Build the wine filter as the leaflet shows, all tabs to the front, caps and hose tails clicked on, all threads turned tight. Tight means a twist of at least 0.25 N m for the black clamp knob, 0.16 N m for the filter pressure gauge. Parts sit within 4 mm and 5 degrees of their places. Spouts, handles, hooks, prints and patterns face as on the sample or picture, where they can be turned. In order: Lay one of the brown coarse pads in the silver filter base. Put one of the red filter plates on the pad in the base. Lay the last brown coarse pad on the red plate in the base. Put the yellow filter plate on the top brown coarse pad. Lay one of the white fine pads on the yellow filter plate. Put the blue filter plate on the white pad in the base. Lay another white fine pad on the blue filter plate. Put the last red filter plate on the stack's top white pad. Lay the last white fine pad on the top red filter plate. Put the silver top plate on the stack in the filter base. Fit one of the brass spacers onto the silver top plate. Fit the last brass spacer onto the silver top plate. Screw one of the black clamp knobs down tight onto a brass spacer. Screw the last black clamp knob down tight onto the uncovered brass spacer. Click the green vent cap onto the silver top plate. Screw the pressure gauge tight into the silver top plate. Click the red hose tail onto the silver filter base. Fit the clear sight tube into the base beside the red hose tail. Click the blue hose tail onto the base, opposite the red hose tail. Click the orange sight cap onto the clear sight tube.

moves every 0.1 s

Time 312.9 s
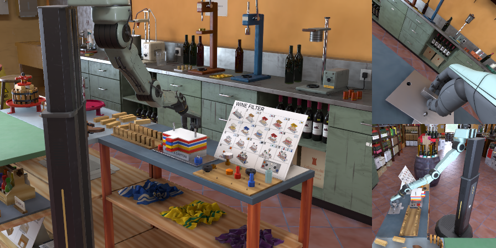C516 R503685876505600505569493572014t520539649i531572651m509572650r487549580e454603771

Rt500504500i500499500
Rt500504500
Rt500503499i499495498m499497499
Rt501512496i499489497m499492497r500500497
R500501500t502520492i498484495m499488495r500500496
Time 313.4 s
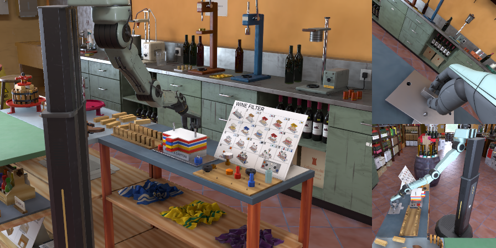C516 R503685876505600505569493572009t520543648i531571650m508571650r487549578e454603771

R500500500t502523491i497484494m499487494
R499495500r500500497
R499487499r500500497
R500476496r500500497
R500467493t503524491i498486495m500489495r500501497
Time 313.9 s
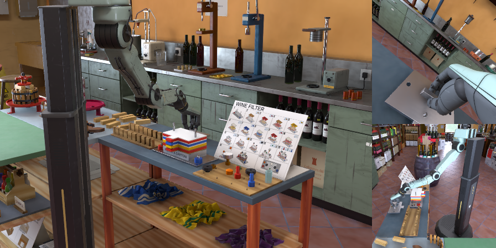C516 R503679874505600505569493572009t519542648i530569650m508570649r487549573e453607768

R499463486r500501497
R498465480
R498468476500501500500r500501497
R498468473
R497466470
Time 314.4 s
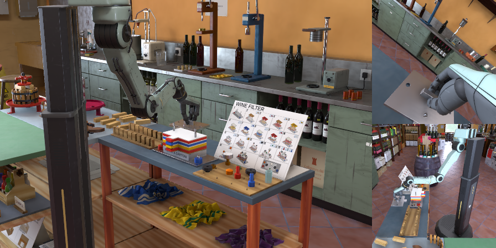C516 R501662862505600506569492572009t519542648i531569650m509570650r487550569e449617755

R497466466499501500500r500501498
R497466461499502500500
R496466457
R495467453
R495469450499502500500
